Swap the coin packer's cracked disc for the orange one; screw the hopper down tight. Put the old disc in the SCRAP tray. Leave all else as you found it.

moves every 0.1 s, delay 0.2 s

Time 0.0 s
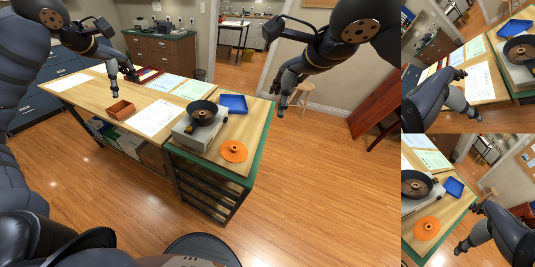C545 R553551335500600500522500598096t515488623i521606624m504606625r487607622l472604602e616526275 L436553361500600500478500402096t515512623i521394624m504394625r487393622l472396602e378551299 E513546

hold
E490500
E465500
E431500
E401500
E384500
E385500
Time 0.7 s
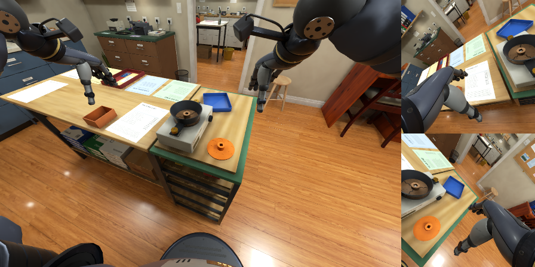C545 R527551345500600500498500600096t515488623i521606624m504606625r487607622l472604602e603526302 L408553343500600500502500400096t515512623i521394624m504394625r487393622l472396602e366551268 E499546

E405500
E439500
hold
hold
hold
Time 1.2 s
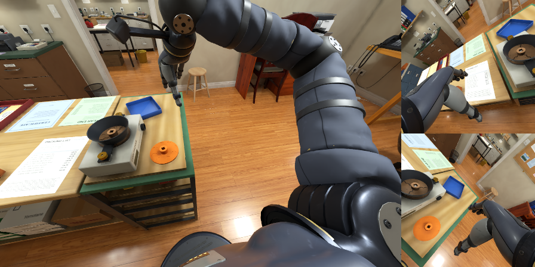C545 R474551346500600500453500588096t515488623i521606624m504606625r487607622l472604602e561526341 L369553290500600500547500412096t515512623i521394624m504394625r487393622l472396602e365551205 E472546

hold
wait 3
B500500503
B500500509
B500500516
B499500523
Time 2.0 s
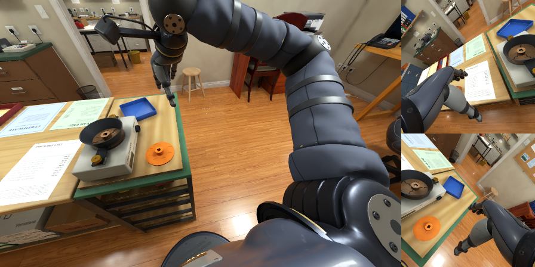C545 R473551345500600500453500588096t515488623i521606624m504606625r487607622l472604602e560526342 L368553289500600500547500412096t515512623i521394624m504394625r487393622l472396602e365551203 E472546

L499500499 B499500529
B499500536
R499500499 L500500499 B499500542
B499500547
B499500552
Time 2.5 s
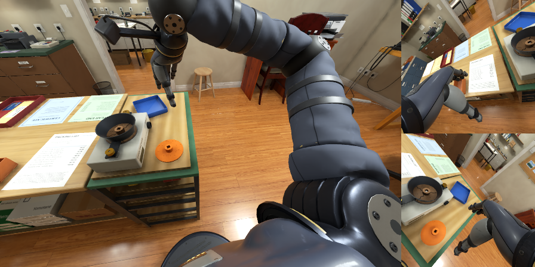C545 R473551345500600500453500588096t515488623i521606624m504606625r487607622l472604602e558526342 L368553289500600500547500412096t515512623i521394624m504394625r487393622l472396602e365551201 E472546

L500500499 B498500558
B498500563
B498500567
B498500571
R499500500 B498500574
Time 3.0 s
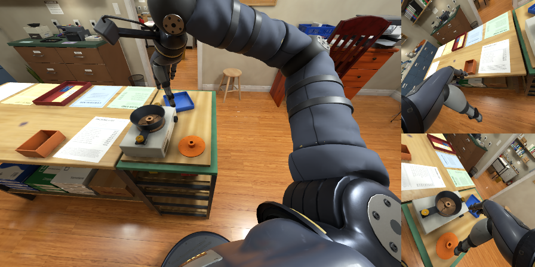C545 R473551345500600500453500588096t515488623i521606624m504606625r487607622l472604602e557526343 L368553288500600500547500412096t515512623i521394624m504394625r487393622l472396602e366551199 E472546

L500499499 B498500577
B498500580
B498500582
L500500499 B498500583
B498500584
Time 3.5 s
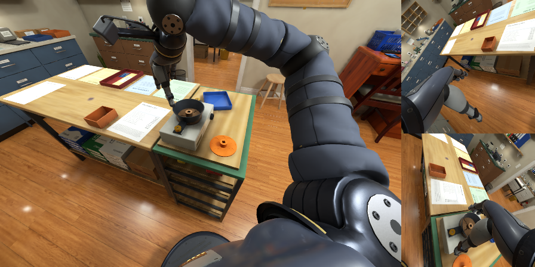C545 R472551345500600500453500588096t515488623i521606624m504606625r487607622l472604602e556526343 L368553288500600500547500412096t515512623i521394624m504394625r487393622l472396602e366551199 E472546

B497500584
B497500584
B498500583
B498500582
L500500501 B498500580
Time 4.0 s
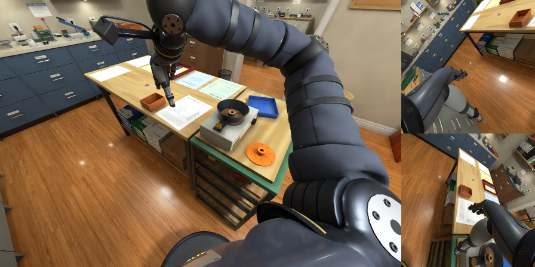C545 R472551345500600500453500588096t515488623i521606624m504606625r487607622l472604602e560526342 L368553288500600500547500412096t515512623i521394624m504394625r487393622l472396602e365551203 E472546

B498500577
B498500574
B498500571
B498500567
B498500562
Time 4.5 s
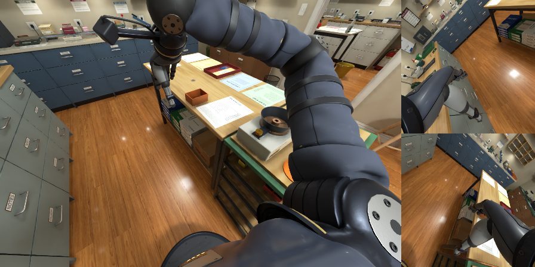C545 R472551345500600500453500588096t515488623i521606624m504606625r487607622l472604602e557526343 L368553288500600500547500412096t515512623i521394624m504394625r487393622l472396602e366551199 E472546

B498500557
B499500552
R501499500 L501500501 B499500546
R501500501 B499500540
B499500534
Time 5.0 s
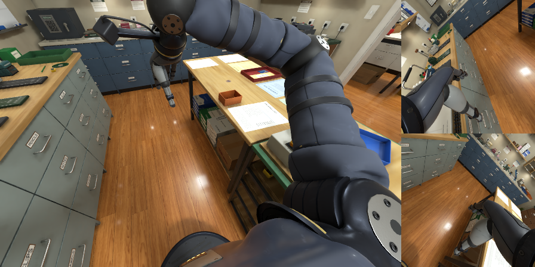C545 R472551345500600500453500588096t515488623i521606624m504606625r487607622l472604602e560526342 L368553288500600500547500412096t515512623i521394624m504394625r487393622l472396602e365552203 E472546

R501500500 L501499500 B499500528
R501500500 B499500522
B499500515
R502500500 L501500501 B500500508
B499500504
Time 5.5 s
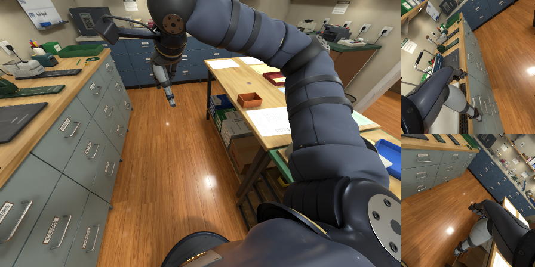C545 R473551345500600500453500588096t515488623i521606624m504606625r487607622l472604602e560526342 L368553288500600500547500412096t515512623i521394624m504394625r487393622l472396602e365552203 E472546

B494500507
B486500514
B478500523
R500498496 L500498496 B471499531
B464499539
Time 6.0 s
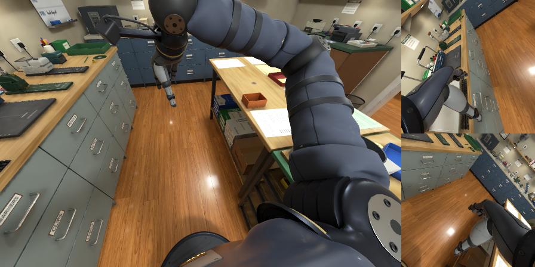C545 R473551345500600499453501588096t515488623i521606624m504606625r487607622l472604602e560526340 L368553288500600500547500412096t515512623i521394624m504394625r487393622l472396602e366551200 E472546

R499499499 L500499498 B457498545
B451498551
B446497556
R501499498 L501499498 B441497561
B437496565
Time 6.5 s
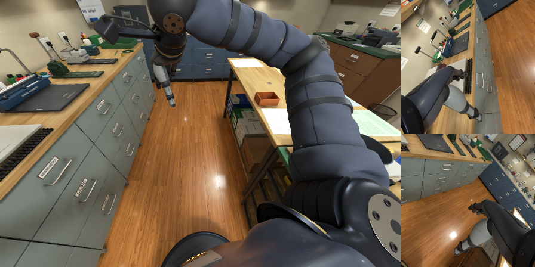C545 R473551345500600500453500588096t515488623i521606624m504606625r487607622l472604602e560526341 L368553288500600500547500412096t515512623i521394624m504394625r487393622l472396602e365551203 E472546

L501499499 B434496569
B431495571
L501499499 B430495572
B429495572
B429495571
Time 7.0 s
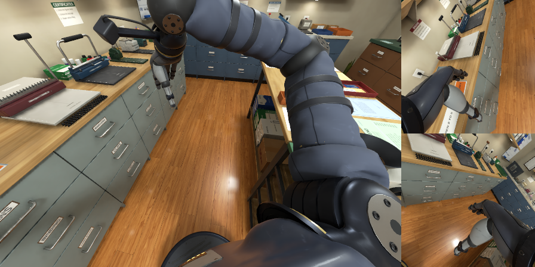C545 R473551345500600500453500588096t515488623i521606624m504606625r487607622l472604602e559526340 L368553288500600500547500412096t515512623i521394624m504394625r487393622l472396602e368551196 E472546

B431495570
R501500500 B433496568
B435496565
B439496563
B444496559
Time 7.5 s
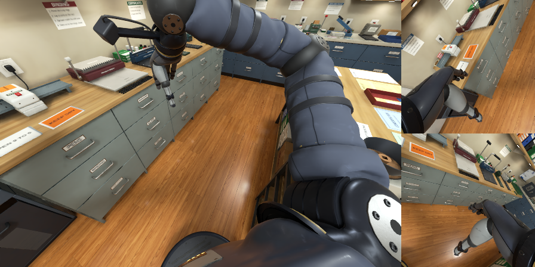C545 R473551345500600500453500588096t515488623i521606624m504606625r487607622l472604602e559526340 L368553288500600500547500412096t515512623i521394624m504394625r487393622l472396602e368552197 E472546

B449497552
B454497545
L502500503 B460498539
R501500502 B467498532
R501500502 B475499525
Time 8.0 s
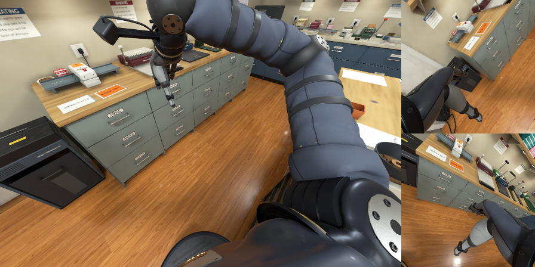C545 R472551345500600500453500588096t515488623i521606624m504606625r487607622l472604602e559526341 L368552288500600500547500412096t515512623i521394624m504394625r487393622l472396602e366552200 E472546

B483499517
R501501503 L500501504 B490499510
B497499503
R500501501 B500499495
B500499488
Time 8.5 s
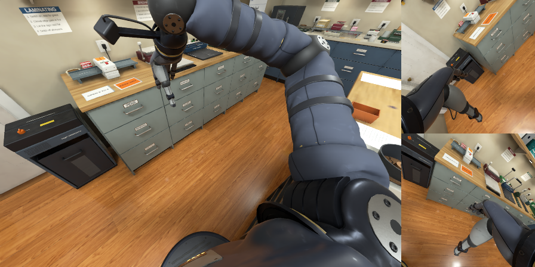C545 R473551346500600500453500588096t515488623i521606624m504606625r487607622l472604602e561526342 L368552289500600500547500412096t515512623i521394624m504394625r487393622l472396602e365552205 E472546

B499499479
B499499469
R502500500 B498499459
L501500502 B498499452
B498499445
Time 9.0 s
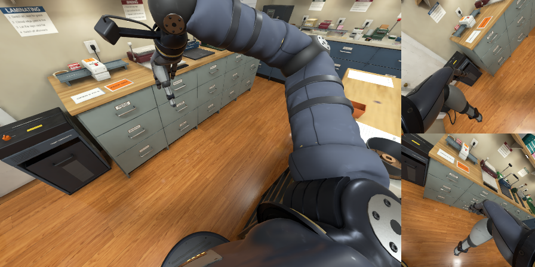C545 R473551345500600500453500588096t515488623i521606624m504606625r487607622l472604602e563526341 L368553289500600500547500412096t515512623i521394624m504394625r487393622l472396602e365552206 E472546

R501500500 B498499439
B497499433
L501499500 B496499428
R501499500 B496499424
B496499420
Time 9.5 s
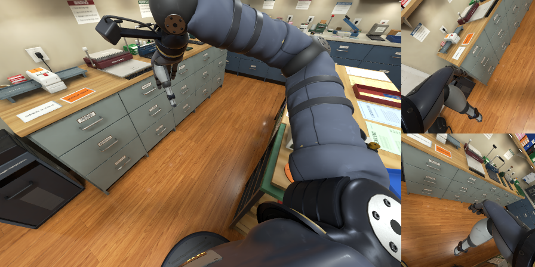C545 R473551345500600500453500588096t515488623i521606624m504606625r487607622l472604602e561527342 L368553289500600500547500412096t515512623i521394624m504394625r487393622l472396602e365551204 E472546

R501500500 B496499418
L501500500 B496499417
R501500500 L501500500 B496499417
B496499418
B496499420
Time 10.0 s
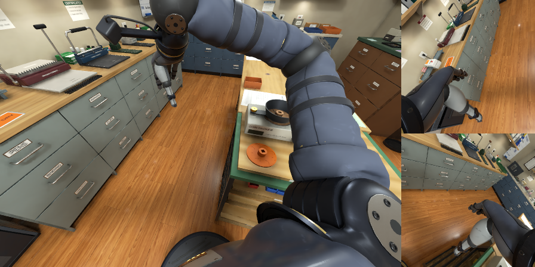C545 R473551345500600500453500588096t515488623i521606624m504606625r487607622l472604602e565527340 L368553289500600500547500412096t515512623i521394624m504394625r487393622l472396602e365551208 E472546

B496499422
B496499426
B496499431
B496499437
B497499443
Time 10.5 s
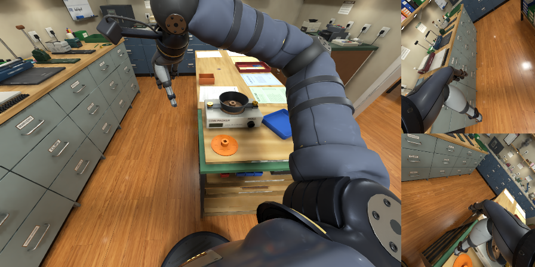C545 R473551346500600500453500588096t515488623i521606624m504606625r487607622l472604602e564527340 L368553289500600500547500412096t515512623i521394624m504394625r487393622l472396602e365552208 E472546

R499500499 L499500499 B497499450
L499500499 B497499459
B497499467
R499499499 B498499475
B499499484
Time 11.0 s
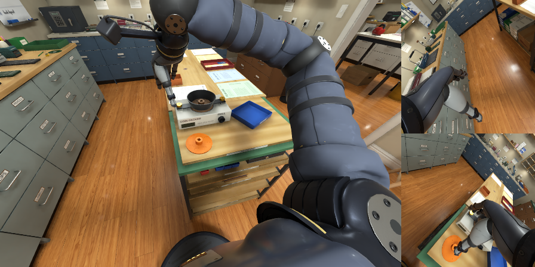C545 R473551345500600500453500588096t515488623i521606624m504606625r487607622l472604602e562527341 L368553289500600500547500412096t515512623i521394624m504394625r487393622l472396602e365552205 E472546

R498500500 L499500499 B499499493
hold
hold
hold
hold
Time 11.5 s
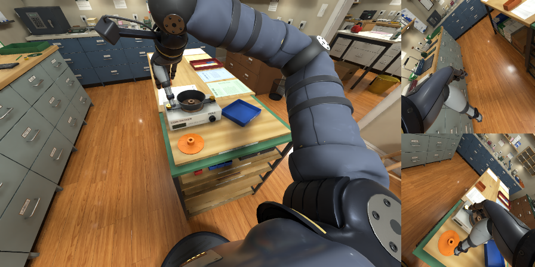C545 R473551345500600500453500588096t515488623i521606624m504606625r487607622l472604602e560526342 L368553289500600500547500412096t515512623i521394624m504394625r487393622l472396602e365552204 E472546

hold
hold
R504502505500499500500t500502501i500498501m500498500r500498500l500498501 L510502510500502500500t500498501i500502501m500502500r500503500l500502501 B500500500
R508504512500497500500t500510501i500490501m500489500r500489500l500492504 L520504522500505500500t500490501i500510501m500511500r500511500l500508504
R513507520500496500500t500511501i500489501m500488500r500488500l500492504 L530507533500508500500t500489501i500511501m500512500r500512500l500508504
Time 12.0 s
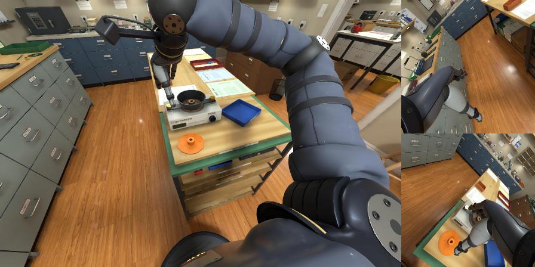C545 R473551346500600500452500588096t515488623i521606624m504606625r487607622l472604602e561527342 L368553289500600500547500412096t515512623i521394624m504394625r487393622l472396602e365552206 E472546

R516509524500495500500t500513500i500488500m500488500r500489500 L536508539500509500500t500487500i500512500m500512500r500512500
R517509526500494500500t500512500i500489500m500488500r500488500l501494503 L538508540500509500500t500488500i500511500m500512500r500512500l501506503
R518509526500494500500t500512500i500489500m500488500r500488500l501487503 L537508539500509500500t500487500i500511500m500512500r500512500l501513503
R519510527500494500500t500514500i500489500m500488500r500488500l500482502 L537508540501510500500t500486500i500511500m500512500r500512500l500518502
R519510527500493500500t500512500i500489500m500488500r500488500 L538509540501510500500t500488500i500511500m500512500r500512500l500514501e511499541
